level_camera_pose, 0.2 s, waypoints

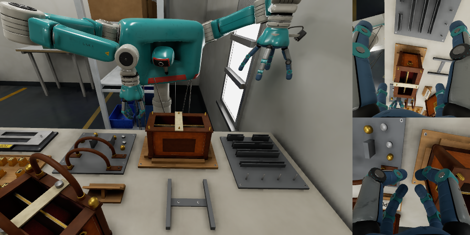R -150 327 536, 0 100 -1, 81 0 -59, 21, tips 0 -17 122, 17 0 121, 0 17 121, -17 0 121. L 289 147 533, 0 100 0, 82 0 -57, 126, tips 0 72 124, 73 0 123, 0 -73 124, -73 0 123. Base. Camera 1306, 1 53 85, 100 -3 0
R463582384500600499581500441021t500500500i500500500m500500500r500500500 L572537383500600500582500443126t500500500i500500500m500500500r500500500 B500500500

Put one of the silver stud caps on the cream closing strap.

R456593385500600500582500443030t500496502i505500502m500505502r495500503 Li500500501r501500500
